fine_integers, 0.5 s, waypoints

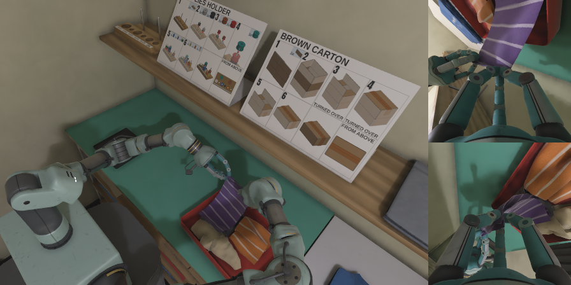R 591 -162 173, 35 37 -86, -93 6 -35, 2, tips 0 -7 147, 0 9 145, -10 7 148. L 595 -35 174, 26 -81 -52, 8 56 -83, 0, tips 0 7 148, 6 -2 148, -9 -5 149. Base. Camera 47 -437 1043, 53 46 -71, 70 -71 6
59067,-16174,17301,-18529,18333,193,212,0,-660,14662,-5,855,14540,-977,700,14798,59475,-3459,17386,-812,25290,-13618,0,0,702,14764,555,-163,14815,-882,-535,14879,0,0,0

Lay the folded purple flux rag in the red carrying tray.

59413,-16213,14249,-18080,17816,-544,3693,0,2095,12739,-2587,-1536,11757,2457,-1408,11750,59954,-3453,14410,2185,26212,-10153,4276,0,-2185,12735,-3000,1686,11506,2793,1626,11592,-1,2,-4
